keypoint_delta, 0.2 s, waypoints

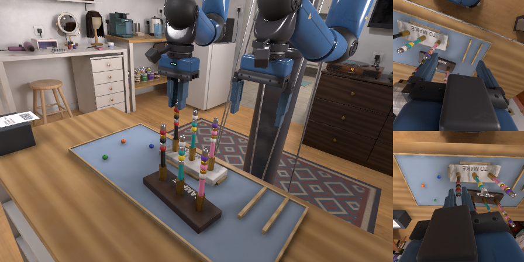R -36 225 609, 0 100 0, 89 0 -47, 18. L 149 194 494, 0 100 0, 83 0 -55, 94. Base. Camera 404, 3 45 89, 100 -7 0

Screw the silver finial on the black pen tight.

R500500500509500495491500504 L500500500 B500500500
